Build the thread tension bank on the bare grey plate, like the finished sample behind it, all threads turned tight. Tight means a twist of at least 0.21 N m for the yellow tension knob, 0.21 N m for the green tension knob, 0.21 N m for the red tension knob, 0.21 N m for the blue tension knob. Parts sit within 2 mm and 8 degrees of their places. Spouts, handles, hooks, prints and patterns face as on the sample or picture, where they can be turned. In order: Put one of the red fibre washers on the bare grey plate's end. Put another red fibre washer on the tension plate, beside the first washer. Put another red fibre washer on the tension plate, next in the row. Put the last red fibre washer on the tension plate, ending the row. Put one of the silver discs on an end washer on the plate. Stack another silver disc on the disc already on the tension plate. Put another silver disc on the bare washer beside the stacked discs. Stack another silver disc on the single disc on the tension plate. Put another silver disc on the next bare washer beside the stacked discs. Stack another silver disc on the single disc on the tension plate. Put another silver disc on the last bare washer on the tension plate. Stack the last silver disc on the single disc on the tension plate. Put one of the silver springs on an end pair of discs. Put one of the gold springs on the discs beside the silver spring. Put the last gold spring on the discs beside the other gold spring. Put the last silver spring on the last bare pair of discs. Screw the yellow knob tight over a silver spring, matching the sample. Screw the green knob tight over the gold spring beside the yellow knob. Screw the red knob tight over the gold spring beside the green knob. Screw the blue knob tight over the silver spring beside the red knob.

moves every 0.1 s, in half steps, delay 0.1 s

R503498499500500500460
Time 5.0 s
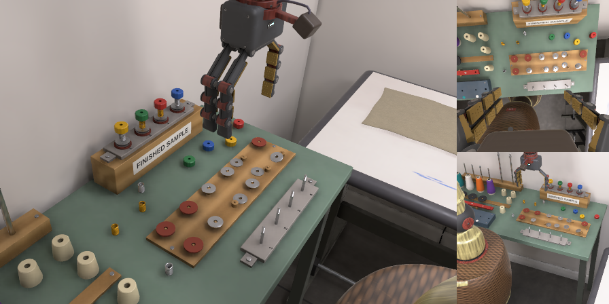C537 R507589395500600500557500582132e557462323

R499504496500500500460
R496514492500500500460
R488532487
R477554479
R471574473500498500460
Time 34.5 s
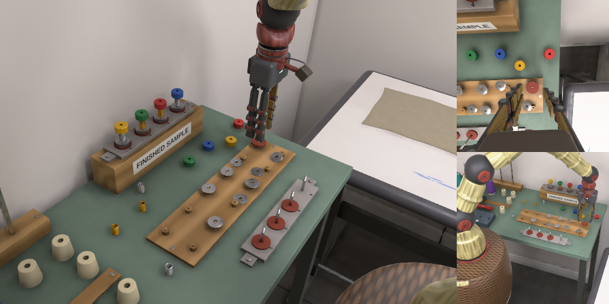C537 R524639462500600500555500583046e546500386

R499506497
R499516497
R499524497
R499526497
R499520496
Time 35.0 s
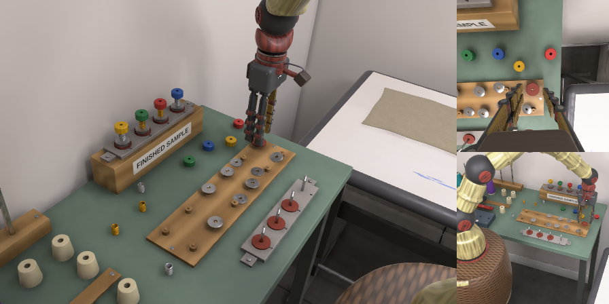C537 R523643463500600500555500583046e545503388

R501512496
hold
hold
R501494498500500500483
hold
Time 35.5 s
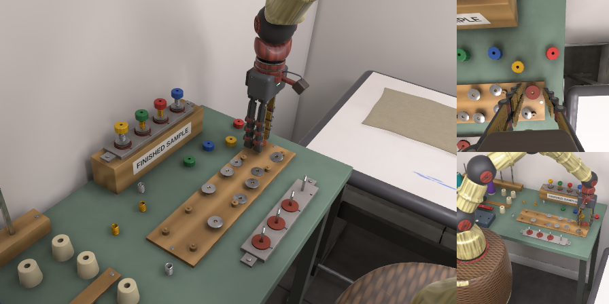C537 R523646462500600500555500583046e545505389

hold
hold
hold
R499496496
hold
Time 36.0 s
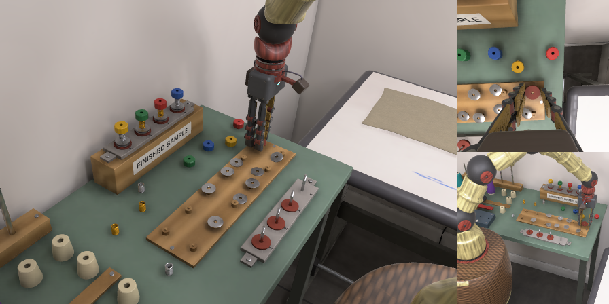C537 R523646463500600500555500583034e545505389

hold
R501496498502500501493
R501496498502500501504
hold
hold
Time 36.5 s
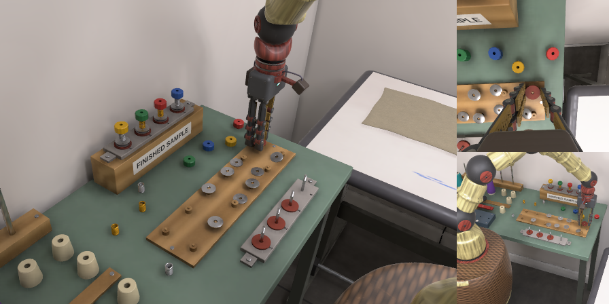C537 R523646462500600500555500583034e545504389

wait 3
R501484498
R501470496
R505452491
R512444479
R524452455
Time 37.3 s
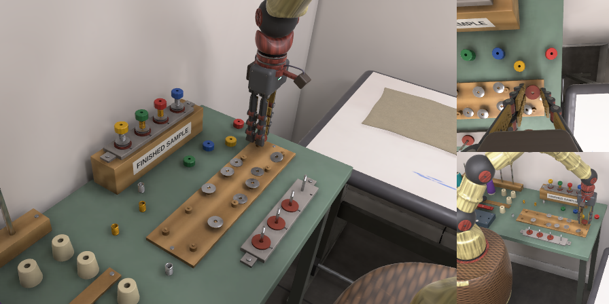C537 R524639462499600501555500583034e547498384

R537470430498500499500
R545484414
R549492407
R550498405
R549498409
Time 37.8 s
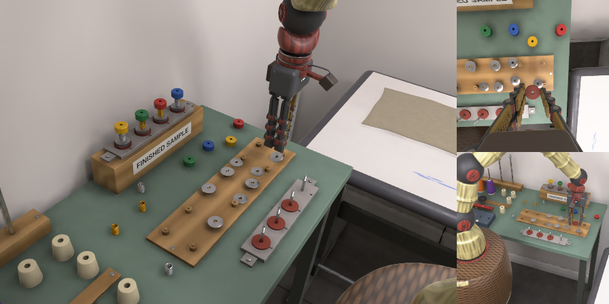C537 R534634444499600501555500583034e552488373

R543500420
R536502434
R522504455
R513502475
R506500487
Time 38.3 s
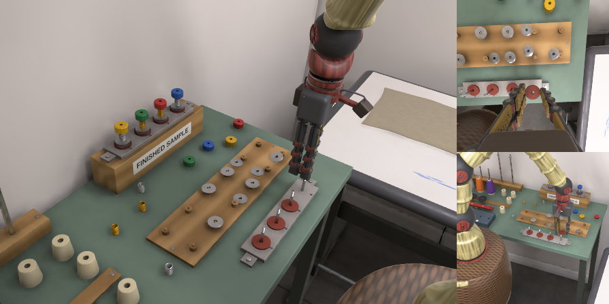C537 R544635424500600500555500583034e557482363

hold
hold
hold
R501500498
R503506499
R503508499
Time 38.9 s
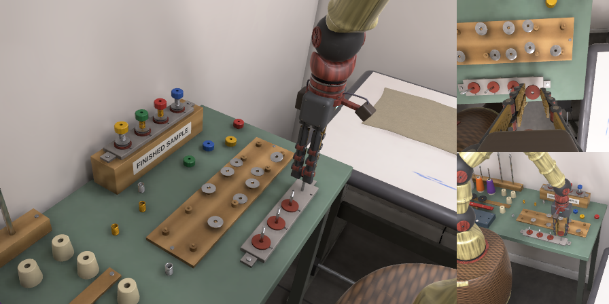C537 R545636423500600500555500583034e557482363

R500510500
R499518497
R499530496
R501536498
R501536496
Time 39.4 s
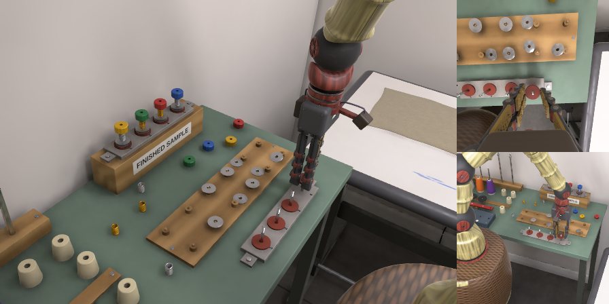C537 R545641423500600500555500583034e557485367

R501524496
R501512496
R501502498
hold
hold
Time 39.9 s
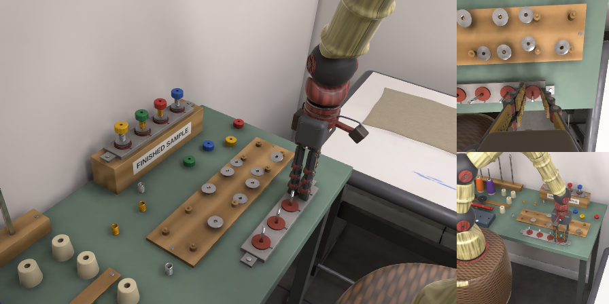C537 R545648423500600500555500583034e556489370

R501500498500500500512
hold
hold
hold
hold
R499498496
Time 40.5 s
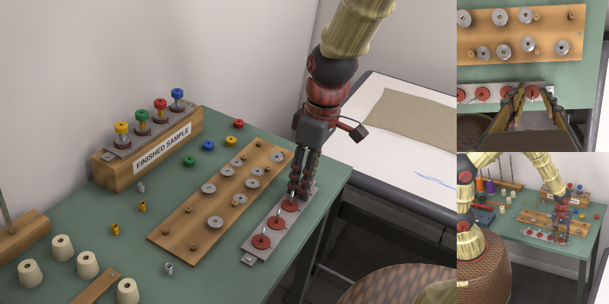C537 R545648424500600500555500583044e556489371

hold
hold
hold
R501486498
R501472498
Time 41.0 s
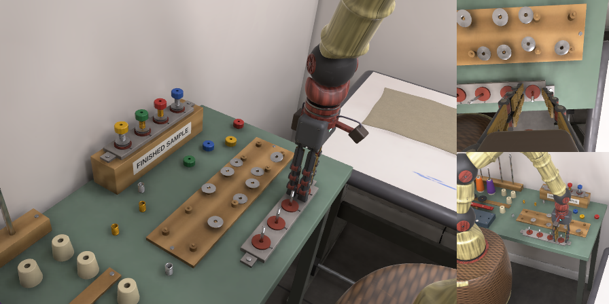C537 R545648423500600500555500583045e556489370

R501452498
R498444493500500500494
R486448487
R469462479
R442476465
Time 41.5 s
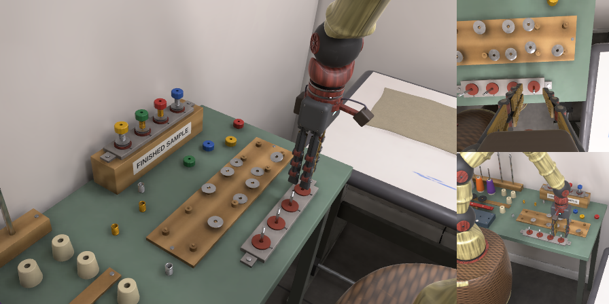C537 R544637422500600500555500583046e557482363

R422486452
R413492445
R412496442
R410498443e455496482
R412498444
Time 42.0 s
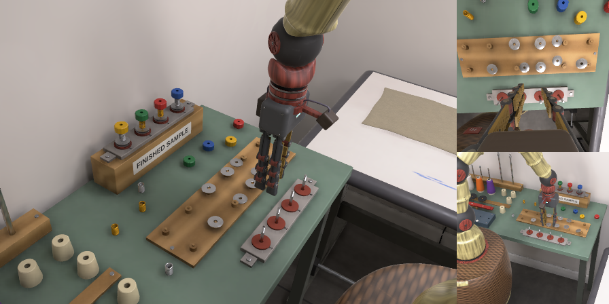C537 R523634410501600500555499583040e547479354

R415500445
R422504450
R440510460
R459516473
R481518487
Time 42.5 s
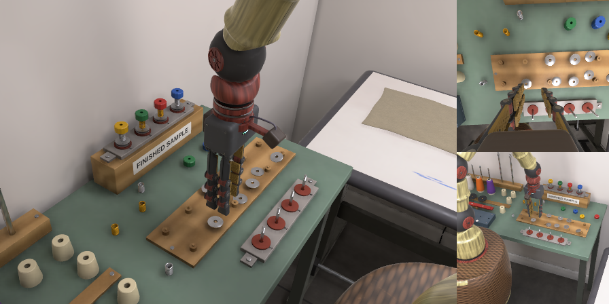C537 R501635397501600500555499583040e536479349

R495516496
R503510499
hold
hold
hold
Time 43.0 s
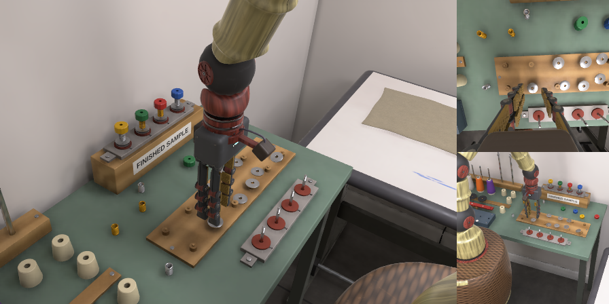C537 R499639395500600500555500583040e534481351

R501506498
R503516499
R503526497
R501528498
R501520498
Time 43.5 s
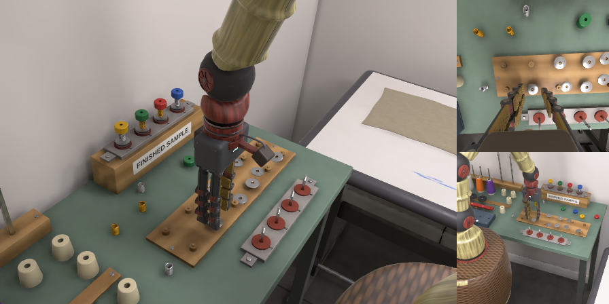C537 R499643395500600500555500583040e532483353

R503510499
R503502499
hold
R501498498
R501498498500500500483
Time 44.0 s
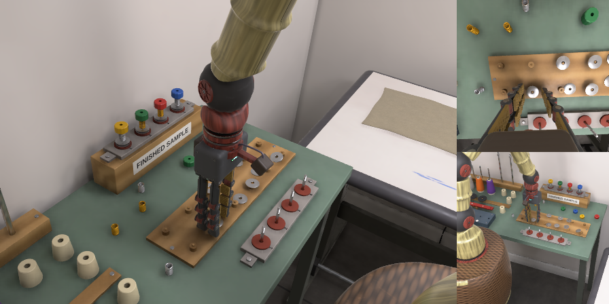C537 R499646395500600500555500583040e531486355

hold
hold
hold
hold
hold
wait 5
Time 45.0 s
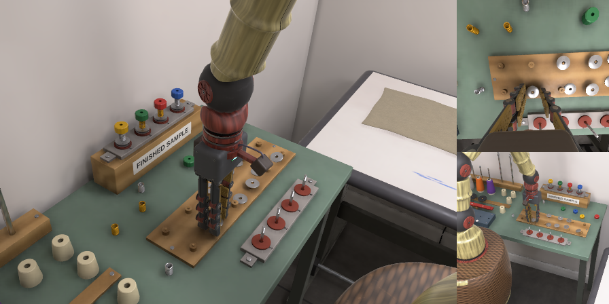C537 R499647395500600500555500583029e531486355

hold
R503496499500500500493
R503496499500500500504
hold
R501498498
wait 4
R503484499
R503468499
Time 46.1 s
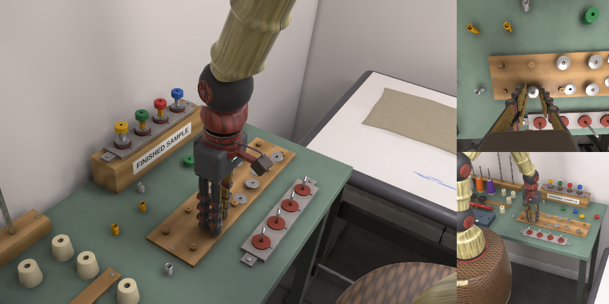C537 R499646395500600500555500583028e531485354

R510450495
R523444489
R548454477
R573474466
R578490464
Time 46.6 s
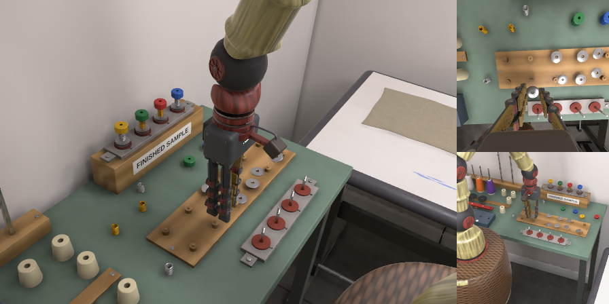C537 R506635391500600500555500583028e541476345

R568500469
R548504478
R528504486
R513502492
hold
